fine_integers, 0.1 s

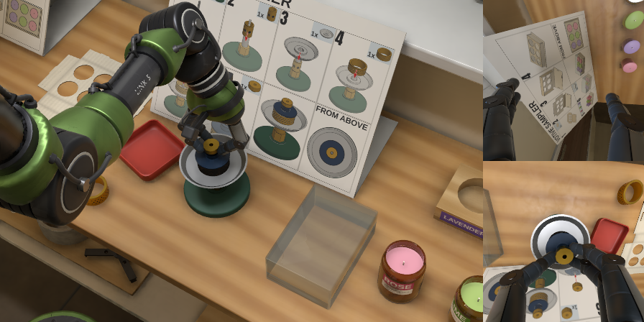R 478 -50 129, -6 10 -99, -43 89 12, 15, tips 0 -17 144, 12 17 146, -12 13 145. L 384 547 280, 34 29 -89, -94 11 -33, 126, tips 0 75 145, 12 -74 147, -12 -74 147. Base. Camera 39 -726 1154, 35 48 -80, 77 -64 -4
47802,-4981,12942,6913,-30218,-1763,1521,0,-1714,14383,1151,1709,14590,-1152,1324,14549,38357,54709,27968,-18381,19467,-396,12610,0,7518,14543,1151,-7405,14655,-1152,-7405,14655,0,0,0

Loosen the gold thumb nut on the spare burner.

47712,-5009,12980,16498,-26005,-1438,0,0,371,13424,1151,-333,13691,-1151,-311,13805,38315,54693,27999,-18367,19450,-407,12610,0,7520,14542,1151,-7410,14652,-1151,-7410,14652,4,0,-2
